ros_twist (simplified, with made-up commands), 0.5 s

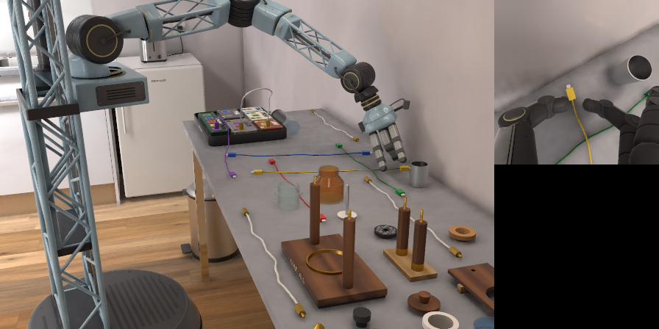R 852 -435 43, 28 -43 -86, -73 -67 10, 20, tips 0 -23 158, 30 125 157, 0 20 160, -30 125 157. Base. Camera -250 -1659 599, 41 85 -33, 90 -44 -3

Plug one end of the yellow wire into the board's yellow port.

twist: {linear: {x: -0.003, y: 0.007, z: -0.029}, angular: {x: 0.00, y: 0.00, z: -0.01}}
gripper: {position: 0.019}
thumb: {thumb_x: 0.000, thumb_y: 0.000, thumb_z: 0.000}
index: {index_x: 0.000, index_y: 0.000, index_z: 0.000}
middle: {middle_x: 0.000, middle_y: 0.000, middle_z: 0.000}
ring: {ring_x: 0.000, ring_y: 0.000, ring_z: 0.000}
cmd_vel: {linear: {x: 0.000, y: 0.000}, angular: {z: 0.000}}
